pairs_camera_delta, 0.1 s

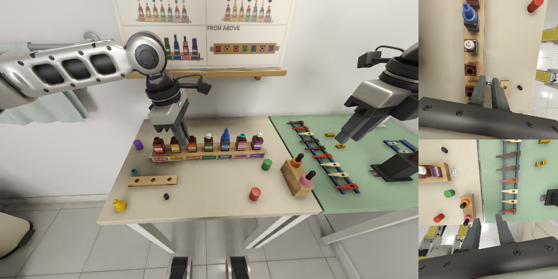R 318 -8 315, -1 70 71, 98 -15 16, 30. L -70 -2 385, 18 71 68, -14 70 -70, 14. Base. Head 0 45. Camera 389, 0 -71 -71

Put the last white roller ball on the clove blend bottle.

R: position x=+0 y=+0 z=+0 rotation rx=+0.0 ry=+0.0 rz=+0.0 | L: position x=-46 y=-14 z=+8 rotation rx=-0.3 ry=-8.1 rz=-12.0 grip=-13 | base forward=+0 left=+0 turn_left=+0.0
